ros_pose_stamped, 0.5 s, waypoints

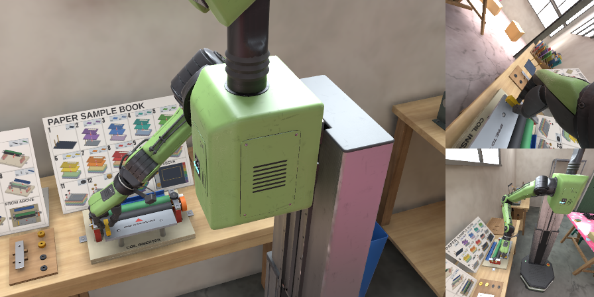R 300 -397 106, 6 -25 -97, 99 10 3, 1, tips 16 35 125, 16 58 126, 6 45 64, -10 43 57. Base. Camera 290 631 1052, -25 -78 -58, -95 31 -1
pose: {position: {x: 0.2998, y: -0.3970, z: 0.1057}, orientation: {x: 0.666, y: 0.735, z: -0.074, w: 0.107}}
gripper: {position: 0.0010}
thumb: {thumb_x: 0.0165, thumb_y: 0.0354, thumb_z: 0.1247}
index: {index_x: 0.0157, index_y: 0.0577, index_z: 0.1261}
middle: {middle_x: 0.0063, middle_y: 0.0451, middle_z: 0.0637}
ring: {ring_x: -0.0100, ring_y: 0.0433, ring_z: 0.0567}
base: {forward: 0.0000, left: 0.0000, turn_left: 0.000}

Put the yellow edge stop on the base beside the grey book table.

pose: {position: {x: 0.2998, y: -0.3973, z: 0.1030}, orientation: {x: 0.666, y: 0.734, z: -0.074, w: 0.108}}
gripper: {position: 0.0000}
thumb: {thumb_x: 0.0165, thumb_y: 0.0444, thumb_z: 0.1217}
index: {index_x: 0.0168, index_y: 0.0485, index_z: 0.1231}
middle: {middle_x: 0.0063, middle_y: 0.0451, middle_z: 0.0639}
ring: {ring_x: -0.0100, ring_y: 0.0433, ring_z: 0.0568}
